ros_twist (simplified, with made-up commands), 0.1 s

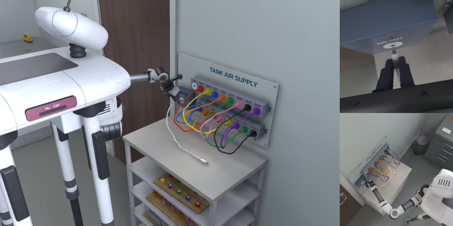R 836 237 150, 52 1 -85, 0 -100 -1, 12. Base. Camera -256 -932 924, 59 66 -47, 75 -66 0

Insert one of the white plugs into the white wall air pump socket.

twist: {linear: {x: 0.037, y: -0.001, z: -0.001}, angular: {x: -0.01, y: -0.04, z: 0.00}}
gripper: {position: 0.000}
cmd_vel: {linear: {x: 0.000, y: 0.000}, angular: {z: 0.00}}
